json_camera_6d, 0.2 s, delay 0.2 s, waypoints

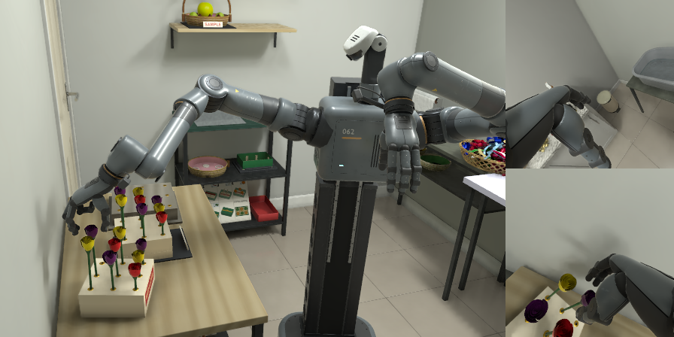R -413 149 1169, -5 92 38, -99 2 -17, 51, tips 16 13 124, 27 80 125, 6 81 125, -13 40 66. L 301 16 1018, -4 92 39, 1 -39 92, 96, tips 17 13 122, 29 -106 123, 6 -107 125, -18 -107 121. Base. Camera 828, 4 -92 -39
{"right": {"position": [-0.413, 0.149, 1.169], "rotation": [0.163, 0.384, -0.909, -0.986, 0.021, -0.168], "gripper": 0.051, "thumb": [0.016, 0.013, 0.124], "index": [0.027, 0.080, 0.125], "middle": [0.006, 0.081, 0.125], "ring": [-0.013, 0.040, 0.066]}, "left": {"position": [0.301, 0.016, 1.018], "rotation": [-0.999, -0.038, -0.007, 0.008, -0.388, 0.922], "gripper": 0.096, "thumb": [0.017, 0.013, 0.122], "index": [0.029, -0.106, 0.123], "middle": [0.006, -0.107, 0.125], "ring": [-0.018, -0.107, 0.121]}, "base": [0.000, 0.000, 0.000]}

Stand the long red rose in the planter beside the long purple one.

{"right": {"position": [-0.413, 0.099, 1.169], "rotation": [0.177, 0.384, -0.906, -0.983, 0.034, -0.178], "gripper": 0.052, "thumb": [0.017, 0.012, 0.124], "index": [0.027, 0.081, 0.125], "middle": [0.006, 0.080, 0.125], "ring": [-0.013, 0.040, 0.067]}, "left": {"position": [0.301, 0.016, 1.018], "rotation": [-0.999, -0.038, -0.007, 0.008, -0.388, 0.922], "gripper": 0.096, "thumb": [0.017, 0.013, 0.122], "index": [0.029, -0.106, 0.123], "middle": [0.006, -0.107, 0.125], "ring": [-0.018, -0.107, 0.121]}, "base": [0.000, 0.000, -0.001]}
